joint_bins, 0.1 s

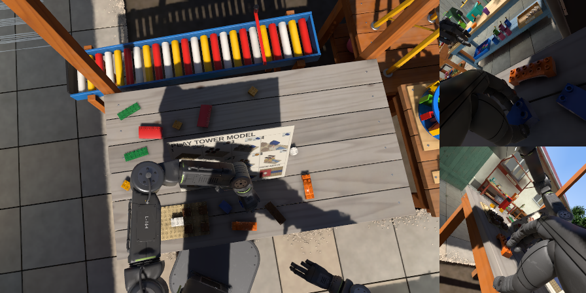R joints 67 100 -111 130 154 -43 -116, 244 -225 852, 4 49 -87, 7 87 49, 42, tips 13 12 104, 20 67 105, 5 67 105, -9 34 55, -18 33 50. L joints 81 32 -104 99 115 -57 -74, 393 30 812, 0 1 -100, 62 79 1, 27, tips 13 -19 104, 20 -58 105, 6 -58 105, -8 -33 50, -17 -33 46. Torso joints 674. Base. Camera 370 140 1933, 17 5 -98, 37 -93 1

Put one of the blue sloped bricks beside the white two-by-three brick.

128 128 128 128 128 128 128 135 128 128 128 128 128 128 128 128 128 128 128 128 128 128 128 130 133 126 135 123 139 143 37 128 128 128 128 128 128 128 128 128 128 128 128 128 128 128 128 128 128 128
